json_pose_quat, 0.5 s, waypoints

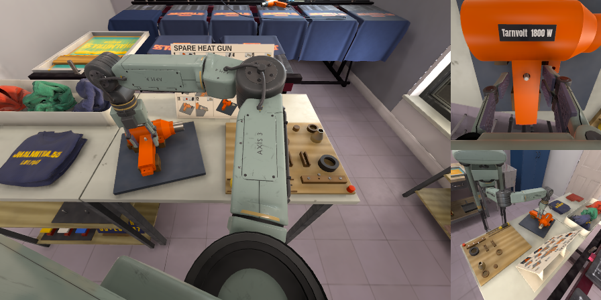R 527 431 86, 1 -1 -100, 57 -82 2, 56. Base. Head 20 50. Camera 228 26 535, 60 22 -77, 34 -94 0
{"arm": {"position": [0.527, 0.431, 0.086], "rotation": [0.008, 0.953, 0.301, 0.005], "gripper": 0.056}, "base": [0.000, 0.000, 0.000], "head": [0.348, 0.873]}

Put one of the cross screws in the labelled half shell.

{"arm": {"position": [0.531, 0.403, 0.123], "rotation": [0.007, 0.955, 0.295, 0.005]}}
